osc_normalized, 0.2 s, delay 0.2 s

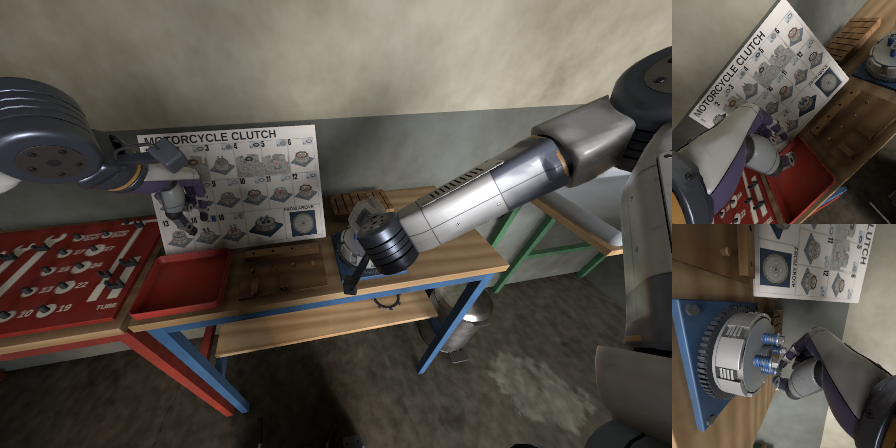R 530 -189 933, 45 -62 -64, 85 53 8, 6, tips 15 29 124, 16 58 126, 6 43 74, -10 40 66, -21 39 59. L 497 177 1033, 0 0 -100, -97 26 0, 11, tips 15 -28 124, 15 -66 126, 7 -43 74, -10 -40 66, -22 -39 59. Base. Camera 133 -15 1307, 75 -13 -65, -18 -98 0

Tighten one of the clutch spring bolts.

[0.000, 0.000, 0.000, 0.003, -0.002, -0.225, 1.00, 0.000, 0.014, -0.005, 0.002, -0.020, -0.007, 0.000, 0.001, -0.010, 0.000, 0.000, -0.010, 0.000, 0.000, -0.008, 0.000, 0.000, 0.000, 0.000, 0.000, 0.000, 0.76, 0.000, 0.000, 0.000, 0.000, 0.000, 0.000, 0.000, 0.000, 0.000, 0.000, 0.000, 0.000, 0.000, 0.000, 0.000, 0.000, 0.000, 0.000]
